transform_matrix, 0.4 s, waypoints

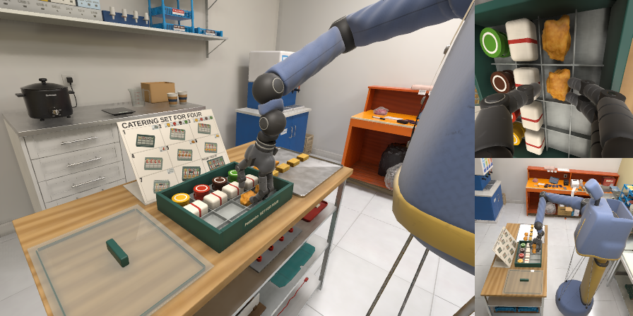R 612 -150 60, 29 -1 -96, -96 2 -29, 48, tips 0 -36 176, 15 35 178, -15 34 178. Base. Camera 132 407 471, 65 -66 -37, -71 -71 3
matrix: -0.019 -0.957 0.290 0.612 -1.000 0.018 -0.006 -0.150 0.001 -0.290 -0.957 0.060; gripper: 0.048; thumb: 0.000 -0.036 0.176; index: 0.015 0.035 0.178; middle: -0.015 0.034 0.178
base: 0.000 0.000 0.000

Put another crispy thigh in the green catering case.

matrix: -0.025 -0.950 0.311 0.614 -1.000 0.022 -0.012 -0.150 0.005 -0.311 -0.950 0.060; gripper: 0.047; thumb: 0.000 -0.035 0.176; index: 0.015 0.034 0.178; middle: -0.015 0.035 0.178
